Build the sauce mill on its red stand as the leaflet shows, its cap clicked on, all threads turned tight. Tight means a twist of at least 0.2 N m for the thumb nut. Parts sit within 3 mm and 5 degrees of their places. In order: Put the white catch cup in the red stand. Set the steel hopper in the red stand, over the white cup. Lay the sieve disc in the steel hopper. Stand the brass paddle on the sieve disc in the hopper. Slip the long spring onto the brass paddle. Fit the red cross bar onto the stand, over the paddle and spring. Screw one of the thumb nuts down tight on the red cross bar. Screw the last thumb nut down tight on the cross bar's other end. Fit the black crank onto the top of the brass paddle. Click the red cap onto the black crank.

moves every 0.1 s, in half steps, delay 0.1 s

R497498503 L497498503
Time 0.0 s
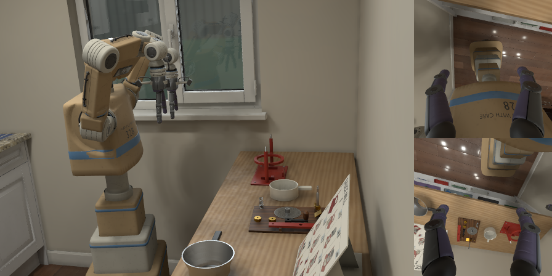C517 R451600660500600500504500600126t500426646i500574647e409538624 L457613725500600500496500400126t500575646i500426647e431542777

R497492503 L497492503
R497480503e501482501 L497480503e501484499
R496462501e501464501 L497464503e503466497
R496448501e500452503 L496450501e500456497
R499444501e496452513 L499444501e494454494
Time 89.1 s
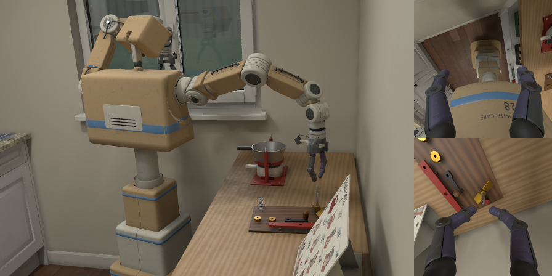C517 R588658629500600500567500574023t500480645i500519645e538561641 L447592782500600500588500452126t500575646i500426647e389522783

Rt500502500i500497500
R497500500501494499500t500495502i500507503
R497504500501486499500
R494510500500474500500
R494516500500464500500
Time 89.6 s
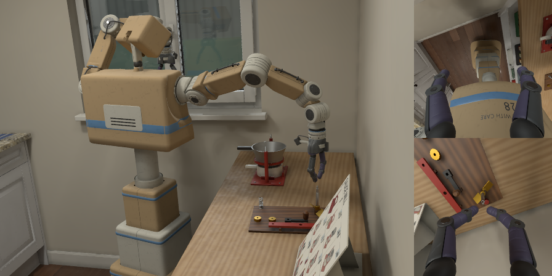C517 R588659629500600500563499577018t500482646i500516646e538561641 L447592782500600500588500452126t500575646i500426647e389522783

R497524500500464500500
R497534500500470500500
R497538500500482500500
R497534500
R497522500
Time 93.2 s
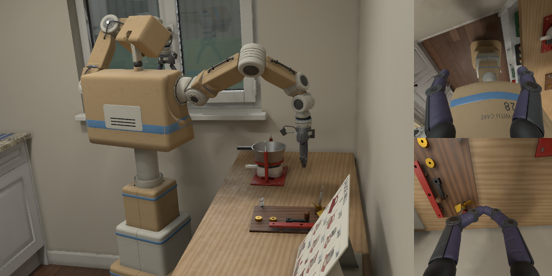C517 R581655653500600499534501594000t500495646i500505647e534552643 L447592783500600500588500452126t500575646i500426647e389522783

R463452616501496501500t500514492i500477487
R463452616t500508495i500485492
R463452616501498501500t500503498i500492496
R461452617501496501500t500500499i500497498e527490550
R463454616e527484561
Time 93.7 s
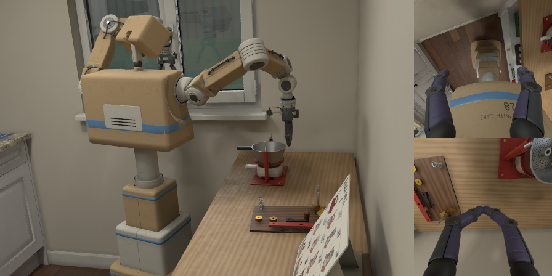C517 R571641687501600499532501595000t500494646i500505647e537549650 L447592782500600500588500452126t500575646i500426647e389522783

R463454616503496500500t500501498i500497498e522478571
R463456616e515470581
R461462617501496501500
R466486607503496503500
R470512595
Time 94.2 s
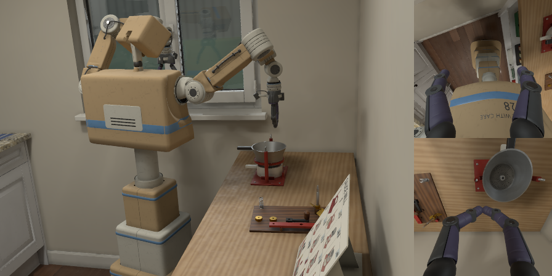C517 R562630717501600498529501596000t500492645i500506646e542541670 L447592782500600500588500452126t500575646i500426647e389522783

R477526573504498501500
R481524552
R490514530
hold
hold
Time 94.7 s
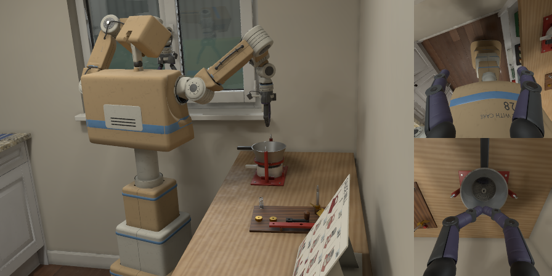C517 R557636735500600499527501596000t500492645i500506646e544541686 L447592783500600500588500452126t500575646i500426647e389522783

hold
hold
R497498500
R497498494i500498499
R503502477500496500500t500497500i500504500
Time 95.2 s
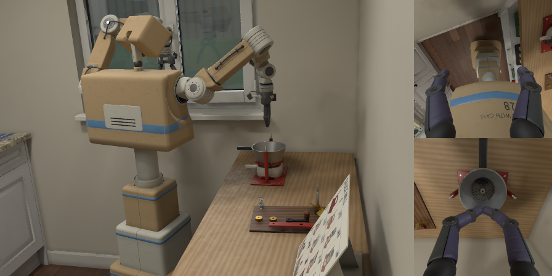C517 R557636735500600500527500596000t500492645i500506646e544541686 L447592783500600500588500452126t500575646i500426647e389522783

R511506455500494500500t500489501i500512501
R520512432499492499500t500486501i500516501
R524516411499488499500i500513501
R529522393499486499500t500495500i500507500
R529524384500484500500t500499500i500502500e492532409
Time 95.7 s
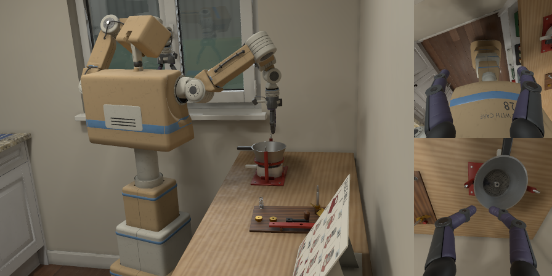C517 R562639721500600500521500598023t500479646i500519647e546545674 L447592782500600500588500452126t500575646i500426647e389522783

R532526379499482499500t500501500e481524415
R533526377499482499500i500499500e473510431
R534526376499484499500
R536524374499484499500
R534524376497484497500t500501501i500499500
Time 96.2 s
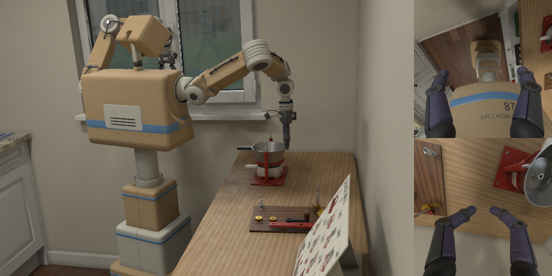C517 R571647687499600501504499600025t500479646i500520647e540550652 L447592782500600500588500452126t500575646i500426647e389522783

R534526376497484497500i500499500
R534526376499484499500t500501500
R533524377499484499500
R534524376499482499500
R532524384499484499500
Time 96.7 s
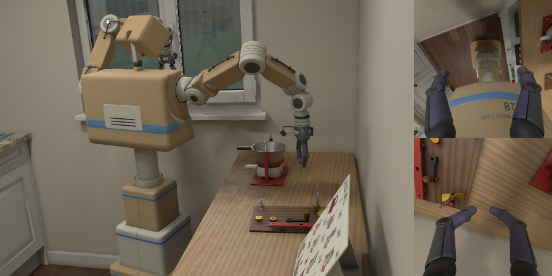C517 R580654658499600501491499600023t500480646i500520647e535551645 L447592782500600500588500452126t500575646i500426647e389522783

R529522395497486497500
R523518412497488497500
R516516434499490499500
R509512460499494499500
R504504482
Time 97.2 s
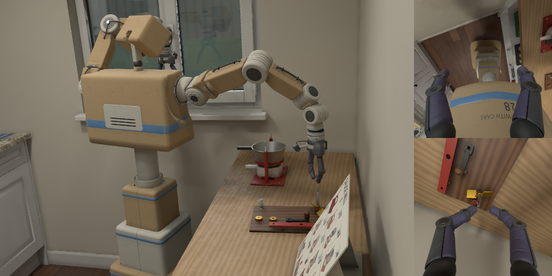C517 R588661631499600500478499597023t500480646i500519647e539559644 L447592782500600500588500452126t500575646i500426647e389522783

R500498494
hold
hold
hold
R497514500
R499532501
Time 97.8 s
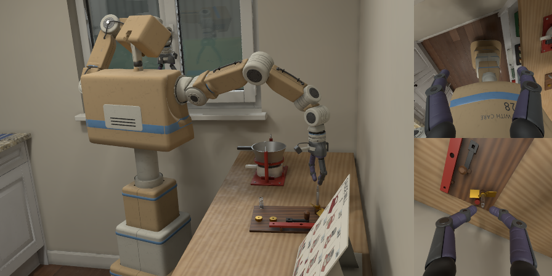C517 R588662630500600500477500597023t500480646i500519647e540560644 L447592782500600500588500452126t500575646i500426647e389522783

R499538501
R499534499
R497520500
hold
R496496499
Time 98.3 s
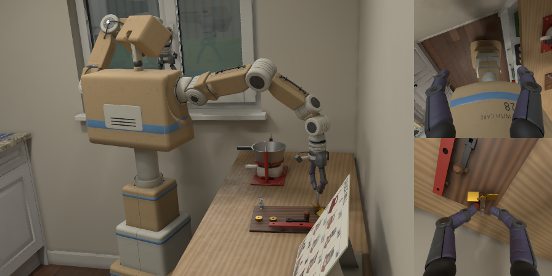C517 R589671630500600500477500597023t500480646i500519647e542566644 L447592782500600500588500452126t500575646i500426647e389522783

hold
Rt500504500i500494499
hold
Rt500504500i500494500
Rt500504500i500495500
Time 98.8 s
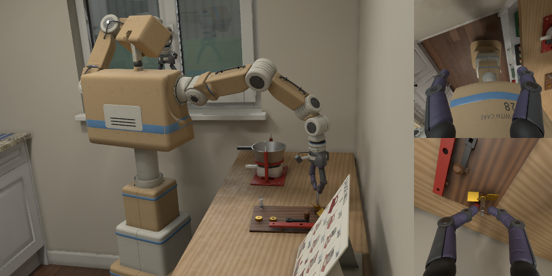C517 R589671630500600500477500597015t500484646i500515646e542566644 L447592782500600500588500452126t500575646i500426647e389522783

Rt500504500i500496500
Rt500504500i500495500
Rt500504500i500495500
Rt500504500i500495500
Rt500504499i500494498
Rt500513494i500481490
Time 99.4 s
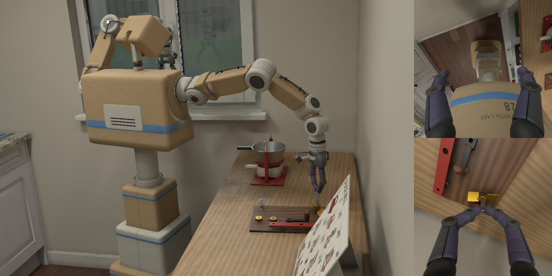C517 R589671630500600500477500597004t500489646i500509647e542566644 L447592782500600500588500452126t500575646i500426647e389522783

Rt500521488i500469480
Rt500524486i500466477
Rt500524486i500466477
R497492500
R497488500t500523487
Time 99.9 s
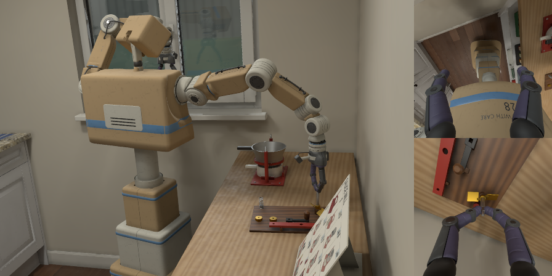C517 R589671630500600500477500597000t500491645i500508646e542566644 L447592782500600500588500452126t500575646i500426647e389522783

R496488499
R496488499
hold
R497494500
hold
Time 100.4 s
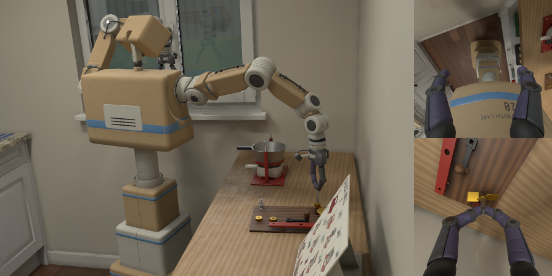C517 R589669630500600500477500597000t500491645i500508646e541565644 L447592782500600500588500452126t500575646i500426647e389522783

hold
R496478501
R494460506
R489454523500504500500
R481460547501506501500
R474460573501510501500
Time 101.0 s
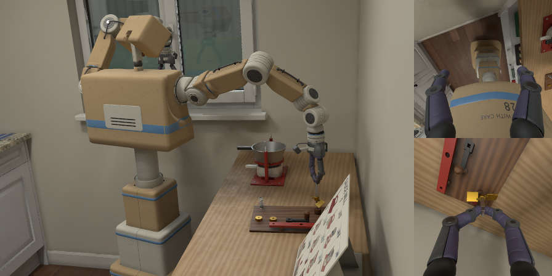C517 R588662633500600500479500598000t500491645i500508646e540560644 L447592782500600500588500452126t500575646i500426647e388522783

R469458596500512500500
R464456609500514500500
R461456614503516500500
R461454617503516500500
R463454619501516501500
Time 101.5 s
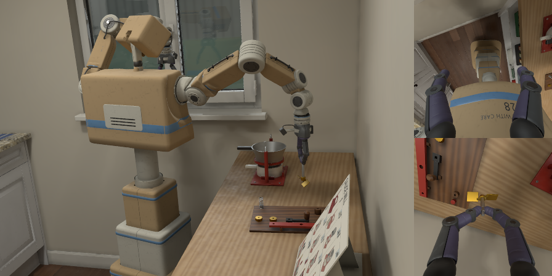C517 R581653657501600499489501599000t500491645i500508646e535550645 L447592783500600500588500452126t500575646i500426647e389522783

R461456617501516501500
R461456617503514503500e517490534
R461456617503514503500
R460456616501516501500
R460454616501516501500
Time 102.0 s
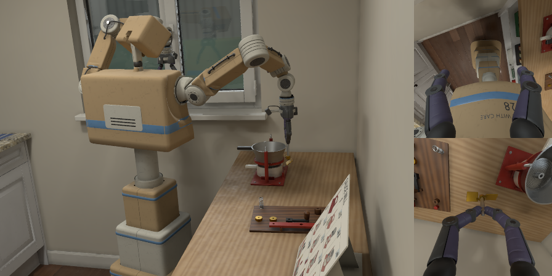C517 R571640691501600499504501600000t500491645i500508646e537546652 L447592783500600500588500452126t500575646i500426647e389522783

R461456617501514501500
R463460616503514500500e515472581
R463466616504516501500e507468589
R464488606503514503500e508482588
R469510590503512503500
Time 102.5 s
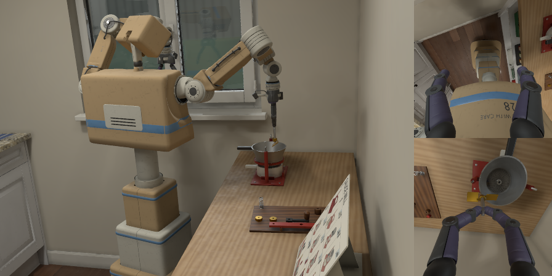C517 R563631718501600499517501599000t500491645i500508646e541540671 L447592783500600500588500452126t500575646i500426647e389522783

R477518568503508500500
R484518547503506500500
R490510524
R496502507
hold
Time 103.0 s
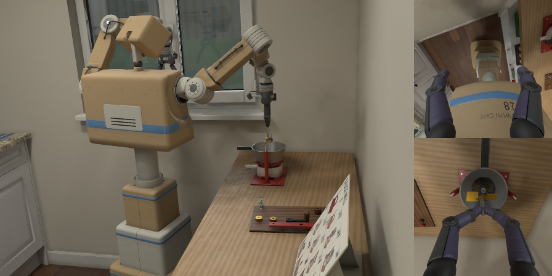C517 R558636735500600500524500597000t500491645i500508646e544540686 L447592783500600500588500452126t500575646i500426647e389522782

hold
R497496500
hold
hold
R499494499
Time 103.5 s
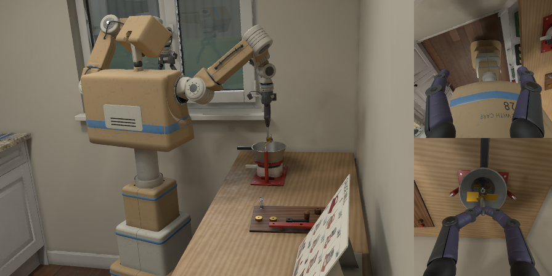C517 R558636735500600500524500597000t500491645i500508646e544540686 L447592783500600500588500452126t500575646i500426647e389522783

hold
hold
hold
R496516499501500499500
R496536499504500499500
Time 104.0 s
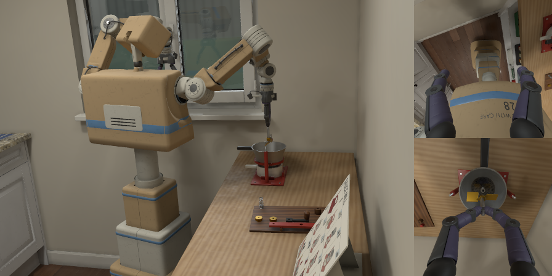C517 R558635735500600500524500597000t500491645i500508646e544540686 L447592782500600500588500452126t500575646i500426647e389522783

R497556497504500499500
R499564499503500497500
R496558499
R496546499
R496532499
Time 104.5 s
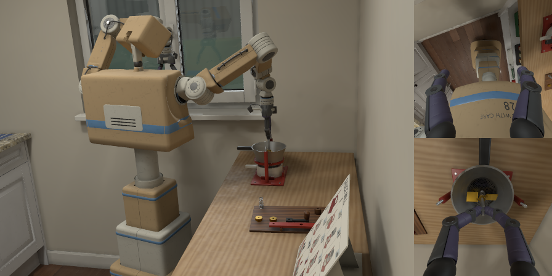C517 R558651735501600502524498597000t500491645i500508646e549547688 L447592783500600500588500452126t500575646i500426647e389522783

R497524500
R497512500
hold
hold
R497500497t500518491i500473485
Rt500506497i500490496
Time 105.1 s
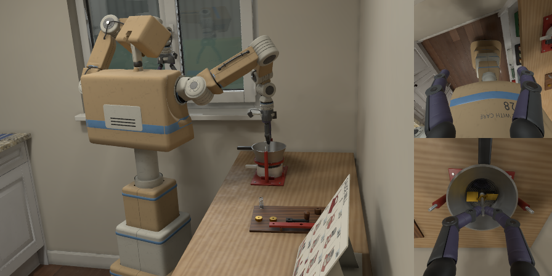C517 R558656735502600502524497597000t500491645i500508646e550550690 L447592782500600500588500452126t500575646i500426647e389522783

Rt500499500i500501500
Rt500497500i500503500
Rt500495500i500505500
Rt500492500i500509500
hold
Ri500505500
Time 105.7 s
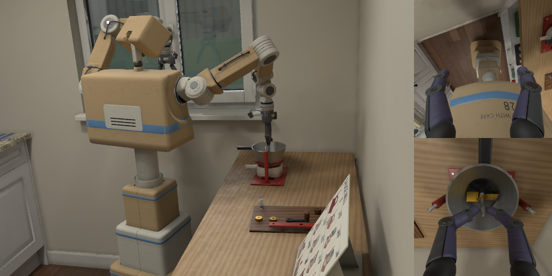C517 R558656735501600502524497597012t500485645i500513646e550551690 L447592782500600500588500452126t500575646i500426647e389522783

R497492500t500499500
R497478500
R497462494t500496500i500504500
R496450476
R496450450500502500500
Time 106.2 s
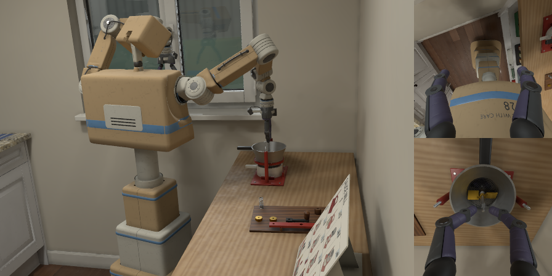C517 R558652735502600502524497597022t500480645i500519646e549549688 L447592783500600500588500452126t500575646i500426647e389522783

R496470417
R496494391499502501500e492520392
R495512378499504501500e485528391
R491522380e474522402
R484536381497502500500e465508419
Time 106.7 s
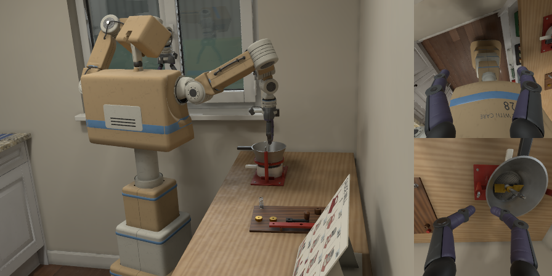C517 R557647713501600503526497597028t500477645i500522646e546551664 L447592782500600500588500452126t500575646i500426647e389522783

R478546387
R474552391496502499500
R471554394
R468552394497504500500
R465552394
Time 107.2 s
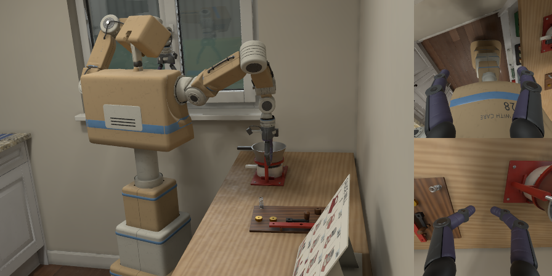C517 R552660684501600502527498596028t500477645i500522646e536551646 L447592783500600500588500452126t500575646i500426647e389522783

R461552392499502501500
R458550398499502501500
R459544408497502500500
R465538422497502500500
R473530442
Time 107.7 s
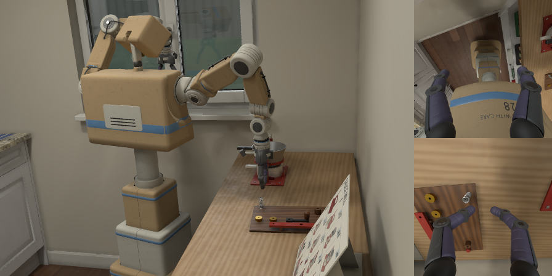C517 R542675656501600501529499596028t500477645i500522646e529552638 L447592782500600500588500452126t500575646i500426647e389522783

R480522460499502501500
R489512480
R494502494
hold
hold
R497514500
